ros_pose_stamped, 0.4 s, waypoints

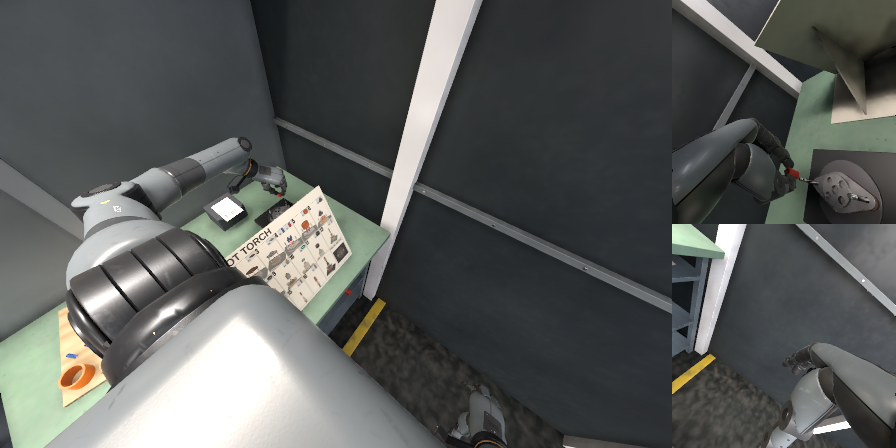R 295 -197 834, 0 1 -100, 100 0 0, 96, tips 17 -13 122, 29 106 123, 6 107 125, -18 107 121. L 453 622 947, 23 14 -96, -73 68 -7, 0, tips 17 -33 124, 24 -57 125, 6 -44 69, -13 -41 61. Base. Head 40 52. Camera 111 49 1546, 47 40 -78, 64 -77 0
right_pose: {position: {x: 0.2950, y: -0.1971, z: 0.8335}, orientation: {x: -0.707, y: -0.707, z: -0.004, w: 0.001}}
right_gripper: {position: 0.0960}
right_thumb: {thumb_x: 0.0168, thumb_y: -0.0128, thumb_z: 0.1219}
right_index: {index_x: 0.0291, index_y: 0.1060, index_z: 0.1235}
right_middle: {middle_x: 0.0056, middle_y: 0.1070, middle_z: 0.1246}
right_ring: {ring_x: -0.0180, ring_y: 0.1068, ring_z: 0.1211}
left_pose: {position: {x: 0.4532, y: 0.6222, z: 0.9474}, orientation: {x: -0.398, y: 0.908, z: 0.018, w: 0.132}}
left_gripper: {position: 0.0005}
left_thumb: {thumb_x: 0.0166, thumb_y: -0.0334, thumb_z: 0.1235}
left_index: {index_x: 0.0244, index_y: -0.0567, index_z: 0.1251}
left_middle: {middle_x: 0.0056, middle_y: -0.0441, middle_z: 0.0693}
left_ring: {ring_x: -0.0133, ring_y: -0.0413, ring_z: 0.0613}
base: {forward: 0.0000, left: 0.0000, turn_left: 0.000}
head: {pan: 0.698, tilt: 0.900}

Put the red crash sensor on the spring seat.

right_pose: {position: {x: 0.2932, y: -0.1971, z: 0.8342}, orientation: {x: -0.707, y: -0.707, z: -0.005, w: 0.000}}
right_thumb: {thumb_x: 0.0168, thumb_y: -0.0127, thumb_z: 0.1219}
right_index: {index_x: 0.0291, index_y: 0.1059, index_z: 0.1235}
left_pose: {position: {x: 0.4414, y: 0.6268, z: 0.9150}, orientation: {x: -0.402, y: 0.906, z: 0.019, w: 0.133}}
left_gripper: {position: 0.0000}
left_thumb: {thumb_x: 0.0178, thumb_y: -0.0376, thumb_z: 0.1222}
left_index: {index_x: 0.0244, index_y: -0.0521, index_z: 0.1236}
left_middle: {middle_x: 0.0056, middle_y: -0.0441, middle_z: 0.0701}
left_ring: {ring_x: -0.0132, ring_y: -0.0413, ring_z: 0.0612}
